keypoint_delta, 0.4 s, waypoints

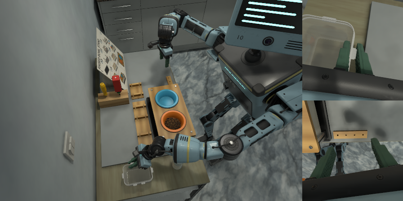R 66 804 883, 1 100 0, -38 0 93, 68. L -121 982 304, -69 70 -20, -19 9 98, 12. Base. Camera 1858, -1 81 59, 100 2 0

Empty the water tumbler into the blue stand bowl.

R500500500 L502500501495502524505497475 B500500500
